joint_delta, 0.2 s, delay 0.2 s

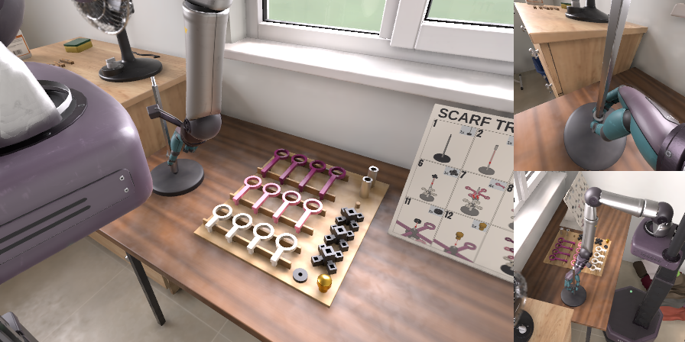R joints -18 84 12 94 121 36 -143, 375 347 74, -36 35 -86, 66 75 3, 15, tips 15 31 124, 23 60 125, 6 63 125, -10 43 56, -22 42 51. Torso joints 892. Base. Camera 51 -325 563, 55 57 -61, 70 -71 -3

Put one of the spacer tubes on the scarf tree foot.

R496522496480502503498486t502513496i499493498m499492497r500500500l501500500 B500500500
